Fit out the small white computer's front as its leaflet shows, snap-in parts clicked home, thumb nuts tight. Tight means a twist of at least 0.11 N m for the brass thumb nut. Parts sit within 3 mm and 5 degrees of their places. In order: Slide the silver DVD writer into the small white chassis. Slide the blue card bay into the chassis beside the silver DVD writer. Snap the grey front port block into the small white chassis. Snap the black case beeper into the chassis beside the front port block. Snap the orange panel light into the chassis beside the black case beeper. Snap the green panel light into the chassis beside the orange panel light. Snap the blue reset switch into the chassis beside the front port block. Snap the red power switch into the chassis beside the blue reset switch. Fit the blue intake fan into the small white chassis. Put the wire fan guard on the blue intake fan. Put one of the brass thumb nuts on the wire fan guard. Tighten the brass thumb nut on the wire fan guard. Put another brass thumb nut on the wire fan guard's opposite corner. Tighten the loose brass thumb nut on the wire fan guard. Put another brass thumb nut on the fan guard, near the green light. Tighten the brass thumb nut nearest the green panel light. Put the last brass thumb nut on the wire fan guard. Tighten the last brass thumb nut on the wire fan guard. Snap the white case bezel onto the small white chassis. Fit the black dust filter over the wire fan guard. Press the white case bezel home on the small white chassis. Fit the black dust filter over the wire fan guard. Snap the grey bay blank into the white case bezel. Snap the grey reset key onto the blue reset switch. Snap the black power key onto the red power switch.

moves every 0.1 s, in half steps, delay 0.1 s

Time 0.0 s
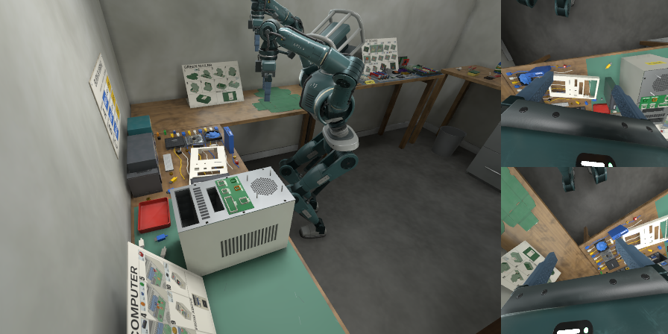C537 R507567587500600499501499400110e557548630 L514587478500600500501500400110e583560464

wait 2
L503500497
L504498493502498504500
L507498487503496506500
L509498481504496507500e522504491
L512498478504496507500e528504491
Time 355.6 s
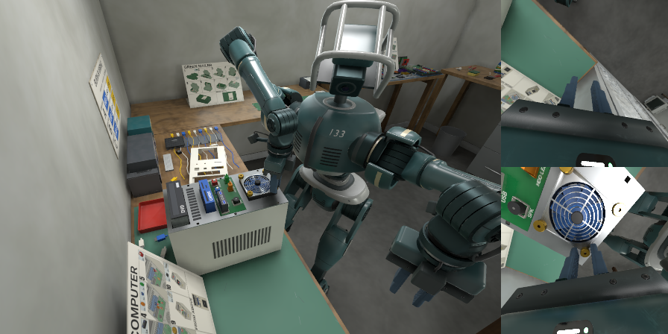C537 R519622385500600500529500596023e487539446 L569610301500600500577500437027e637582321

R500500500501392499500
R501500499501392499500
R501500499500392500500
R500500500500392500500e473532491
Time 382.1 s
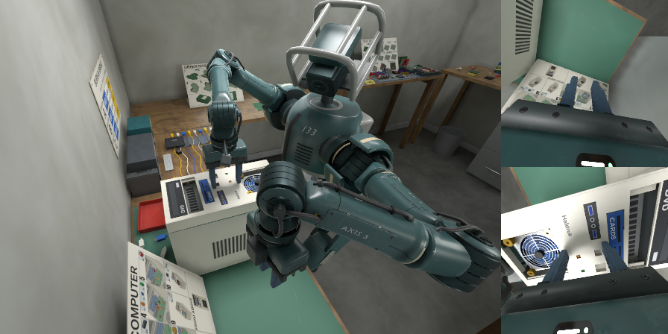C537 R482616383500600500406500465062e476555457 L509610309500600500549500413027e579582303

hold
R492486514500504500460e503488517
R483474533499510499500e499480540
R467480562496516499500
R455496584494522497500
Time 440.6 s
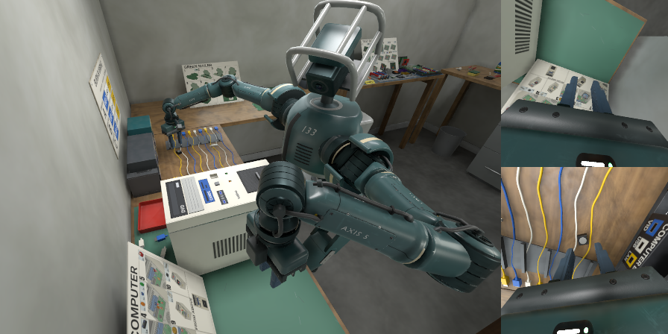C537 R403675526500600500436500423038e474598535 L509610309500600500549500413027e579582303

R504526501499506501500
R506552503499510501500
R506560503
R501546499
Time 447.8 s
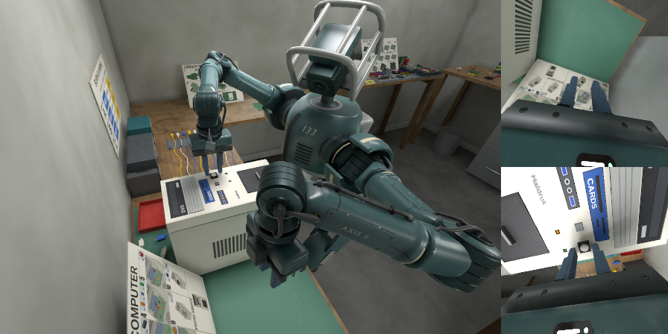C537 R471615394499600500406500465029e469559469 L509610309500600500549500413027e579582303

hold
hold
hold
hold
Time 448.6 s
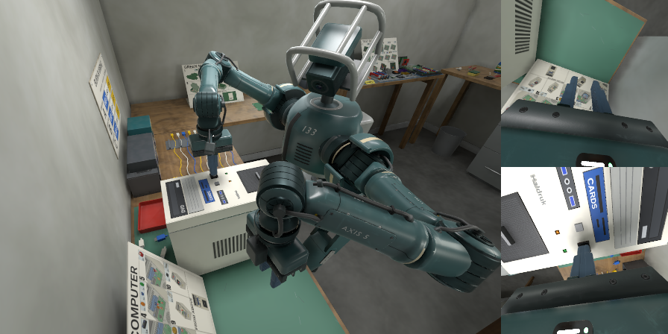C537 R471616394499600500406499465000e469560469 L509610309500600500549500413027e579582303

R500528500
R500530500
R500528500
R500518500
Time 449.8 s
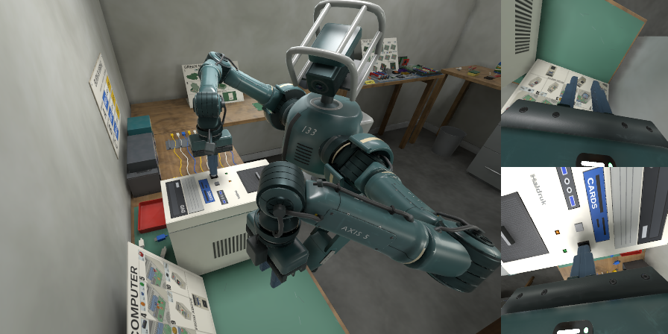C537 R471615394500600500406500465000e469560469 L509610309500600500549500413027e579582303

R507450548500500500540e507474548 L500500500500500500540
R511454570500500500540e507474569 L500500500500500500534
R514454584500500500540e507478583
R514454587501500499540e509484585
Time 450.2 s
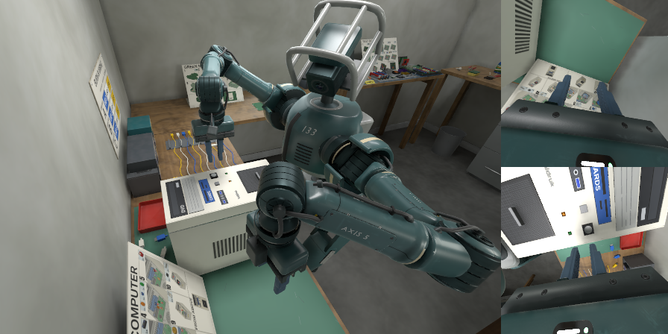C537 R473607403499600500406499465024e470555478 L509610309500600500549500413054e579582303

R514454587501500499536e513488583
R514454587e516492583
R513454586e518496580
R513458580
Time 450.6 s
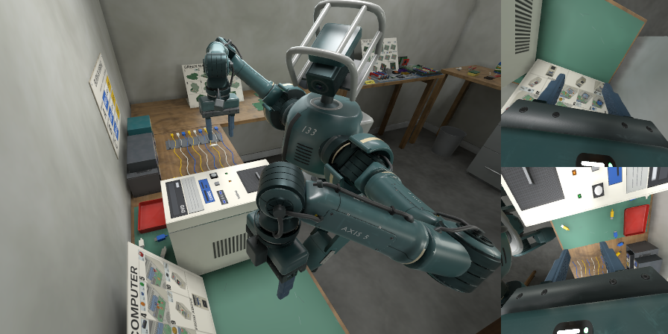C537 R476597421500600499406499465060e473552495 L509610309500600500549500413070e579582303

R509478561
R506498538
R503506517
R502502504
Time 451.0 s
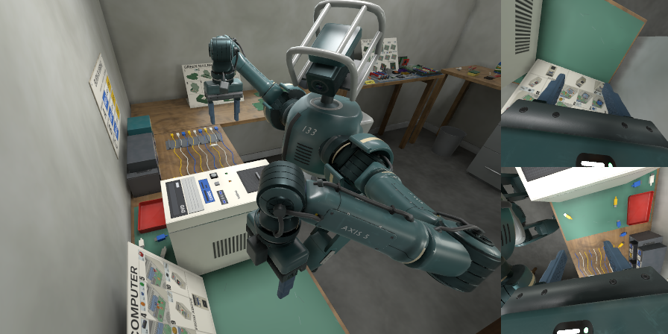C537 R478592434500600499406500465069e475553507 L509610309500600500549500413070e579582303

hold
hold
hold
hold
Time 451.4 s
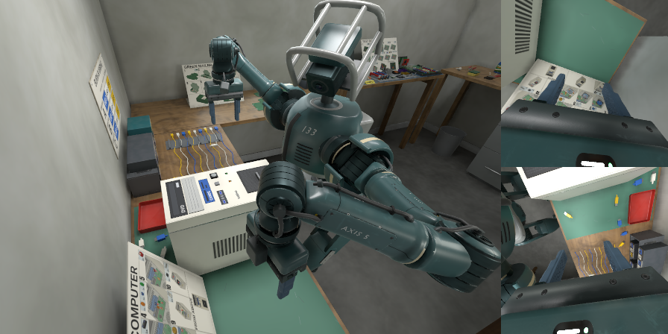C537 R478593435500600500406500465069e475554508 L509610309500600500549500413070e579582303

hold
hold
hold
hold
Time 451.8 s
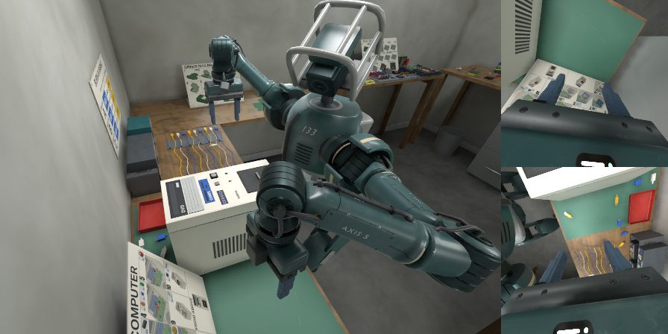C537 R478593435500600500406500465069e475554507 L509610309500600500549500413070e579582303

done
